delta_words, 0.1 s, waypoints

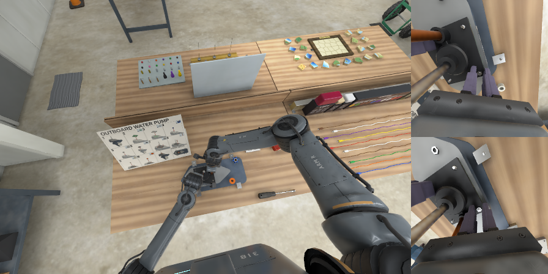R 31 885 154, -3 100 -4, 12 5 99, 17. L -46 886 61, 3 100 4, -31 5 -95, 17. Base. Head -12 69. Camera 967, 0 93 36, 100 0 0

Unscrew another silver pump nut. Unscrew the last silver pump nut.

R down 1 tipnear 2 cw 54 tipright 2 L left 1 up 1 tipaway 2 cw 54 tipleft 2 B500500500 E503500
